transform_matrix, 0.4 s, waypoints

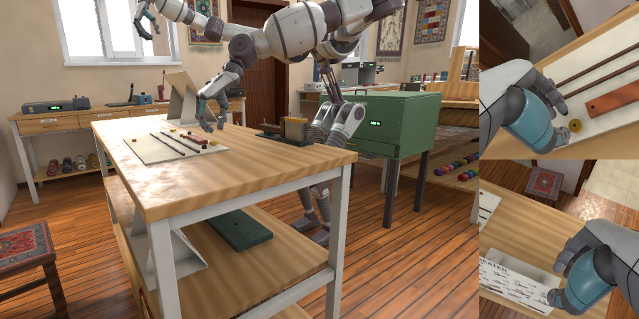R 854 -382 1299, -51 19 -84, 86 11 -50, 30, tips 21 33 153, 30 83 154, 6 83 154. L 827 453 895, -1 0 -100, -97 -22 1, 23, tips 22 -37 152, 33 -80 154, 9 -81 154. Camera 1108 1272 1034, -39 -88 -29, -91 42 -4
right matrix: 0.009 0.857 -0.515 0.854 0.976 0.106 0.192 -0.382 0.219 -0.504 -0.835 1.299; gripper: 0.030; thumb: 0.021 0.033 0.153; index: 0.030 0.083 0.154; middle: 0.006 0.083 0.154
left matrix: 0.223 -0.975 -0.010 0.827 -0.975 -0.223 0.002 0.453 -0.004 0.010 -1.000 0.895; gripper: 0.023; thumb: 0.022 -0.037 0.152; index: 0.033 -0.080 0.154; middle: 0.009 -0.081 0.154

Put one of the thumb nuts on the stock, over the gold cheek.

right matrix: 0.009 0.857 -0.515 0.853 0.975 0.106 0.193 -0.383 0.220 -0.504 -0.835 1.299; gripper: 0.029
left matrix: 0.232 -0.973 -0.007 0.826 -0.973 -0.232 0.003 0.452 -0.005 0.006 -1.000 0.893; gripper: 0.030; thumb: 0.021 -0.033 0.153; index: 0.033 -0.083 0.155; middle: 0.009 -0.083 0.154
